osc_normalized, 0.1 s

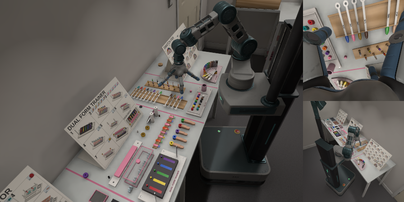R 420 -35 895, 0 0 -100, 22 -98 0, 141, tips 0 -80 157, 124 0 138, 0 80 158, -124 0 138. Base. Camera 405 1003 1721, 15 -72 -68, -99 -11 -10

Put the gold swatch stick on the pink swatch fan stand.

[0.063, 0.063, -0.051, 0.000, 0.001, -0.167, -0.76, 0.000, 0.000, 0.000, 0.000, 0.000, 0.000, 0.000, 0.000, 0.000, 0.000, 0.000, 0.000, 0.000, 0.000, 0.000]
